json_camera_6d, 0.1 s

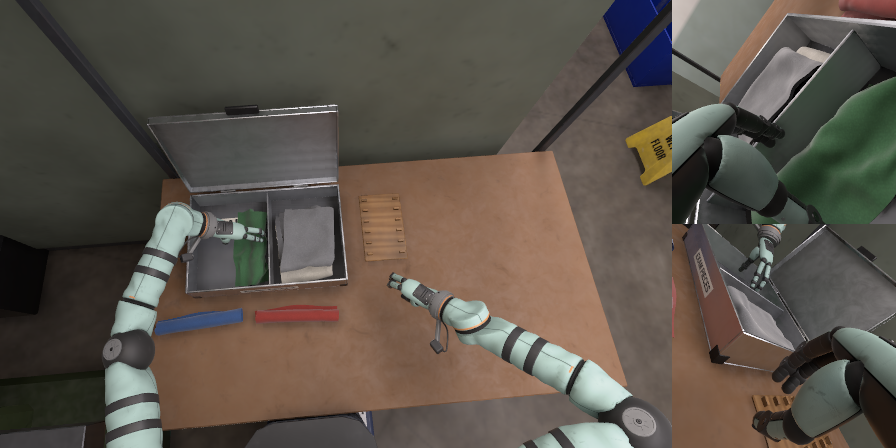R 151 160 932, -26 12 96, -71 -69 -11, 28, tips 13 19 104, 18 60 105, 3 59 105. L -246 43 1026, 9 28 95, -99 11 6, 81, tips 13 11 103, 18 -87 105, 3 -89 105. Base. Camera 1891, 0 -35 -94
{"right": {"position": [0.151, 0.160, 0.932], "rotation": [-0.650, 0.712, -0.266, -0.713, -0.692, -0.112], "gripper": 0.028, "thumb": [0.013, 0.019, 0.104], "index": [0.018, 0.060, 0.105], "middle": [0.003, 0.059, 0.105]}, "left": {"position": [-0.246, 0.043, 1.026], "rotation": [0.091, 0.952, -0.293, -0.991, 0.114, 0.063], "gripper": 0.081, "thumb": [0.013, 0.011, 0.103], "index": [0.018, -0.087, 0.105], "middle": [0.003, -0.089, 0.105]}, "base": [0.000, 0.000, 0.000]}

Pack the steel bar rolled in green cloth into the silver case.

{"right": {"position": [0.151, 0.160, 0.932], "rotation": [-0.650, 0.712, -0.265, -0.713, -0.692, -0.112], "gripper": 0.028, "thumb": [0.012, 0.018, 0.104], "index": [0.018, 0.060, 0.105], "middle": [0.003, 0.059, 0.105]}, "left": {"position": [-0.246, 0.048, 1.038], "rotation": [0.091, 0.952, -0.292, -0.991, 0.114, 0.063], "gripper": 0.080, "thumb": [0.013, 0.011, 0.104], "index": [0.018, -0.089, 0.105], "middle": [0.003, -0.089, 0.105]}, "base": [0.000, 0.000, 0.000]}
